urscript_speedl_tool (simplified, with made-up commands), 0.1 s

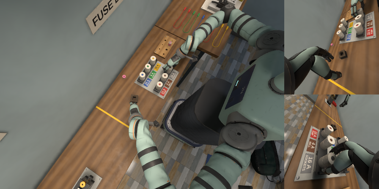R 194 788 424, 1 100 1, -90 1 -45, 47, tips 12 9 105, 18 69 105, 3 69 106. L -20 708 123, 0 100 0, 33 0 -95, 46, tips 13 -10 104, 18 -69 105, 4 -69 105. Base. Camera 860, 2 95 30, 100 -2 0

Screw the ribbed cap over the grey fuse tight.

right: speedl(in_tool([0.001, -0.005, -0.006, 0.00, -0.04, -2.06]), a=5)
right: rq_move(107)
right: set_thumb([0.000, 0.000, 0.000])
right: set_index([0.000, 0.000, 0.000])
right: set_middle([0.000, 0.000, 0.000])
left: speedl(in_tool([0.000, 0.000, 0.000, 0.00, 0.00, 0.00]), a=5)
left: rq_move(109)
left: set_thumb([0.000, 0.000, 0.000])
left: set_index([0.000, 0.000, 0.000])
left: set_middle([0.000, 0.000, 0.000])
set_base([0.000, 0.000, 0.00])
